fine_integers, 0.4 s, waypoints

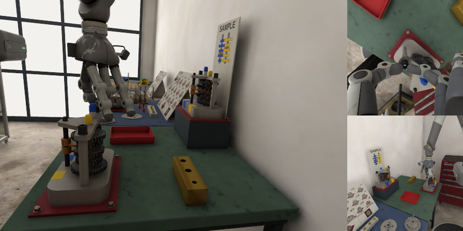R 373 -137 174, 1 -1 -100, 43 -90 1, 7, tips 0 -17 158, 30 110 169, 0 14 160, -30 112 167. Base. Camera 356 -711 300, 37 89 -25, 93 -37 8
37266,-13673,17377,30501,6935,87,729,0,-1659,15829,3034,11047,16858,0,1400,16037,-3034,11160,16734,0,0,0

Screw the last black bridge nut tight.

37192,-13618,17342,26106,17179,124,1322,0,-1959,15829,3034,11683,16405,0,1700,16037,-3034,11932,16197,-2,0,0
